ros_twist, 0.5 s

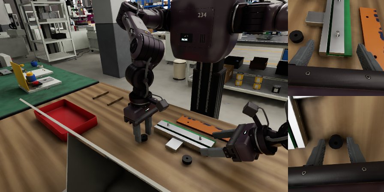R 558 48 873, 0 0 -100, 100 -1 0, 41. L 470 243 878, -1 -85 -53, -100 1 0, 82. Base. Camera 894 366 1240, -67 -60 -43, -65 76 -5

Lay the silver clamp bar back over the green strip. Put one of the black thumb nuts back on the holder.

right_twist: {linear: {x: 0.000, y: 0.000, z: -0.008}, angular: {x: 0.00, y: 0.00, z: 0.01}}
right_gripper: {position: 0.041}
left_twist: {linear: {x: -0.001, y: -0.001, z: -0.011}, angular: {x: 0.00, y: 0.00, z: 0.00}}
left_gripper: {position: 0.082}
cmd_vel: {linear: {x: 0.000, y: 0.000}, angular: {z: 0.000}}
